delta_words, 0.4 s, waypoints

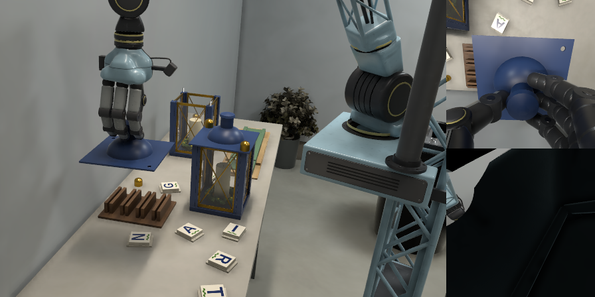R -187 342 926, -1 100 -2, -17 -2 -98, 31, tips 0 -26 176, 30 17 176, 0 28 179, -30 18 177. Camera 651, 3 38 92, 100 -7 0

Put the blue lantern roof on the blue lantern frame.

R right 9 up 19 away 72 cw 2 close 14t500506498i500501501m500488497r500501500
